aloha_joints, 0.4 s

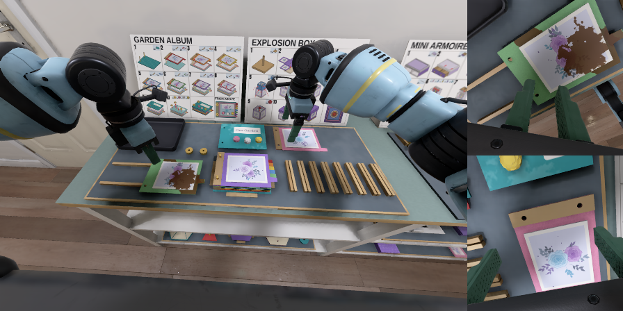R joints 119 21 -79 64 82 -96 -48, 649 -162 81, 0 1 -100, 100 0 0, 107. L joints 125 51 -83 115 94 -97 19, 473 230 116, 0 0 -100, -71 -71 0, 25. Torso joints 294. Base. Head 3 51. Camera 224 4 439, 63 3 -78, 5 -100 0
[2.178, 0.889, -1.443, 2.010, 1.634, -1.694, 0.340, 0.23, 2.084, 0.371, -1.376, 1.120, 1.436, -1.683, -0.834, 0.97, 0.294, 0.000, 0.000, 0.000, 0.051, 0.892]

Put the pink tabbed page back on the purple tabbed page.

[2.178, 0.889, -1.444, 2.010, 1.634, -1.694, 0.340, 0.23, 2.048, 0.368, -1.384, 1.050, 1.405, -1.634, -0.904, 0.97, 0.294, 0.000, 0.000, 0.000, 0.050, 0.892]
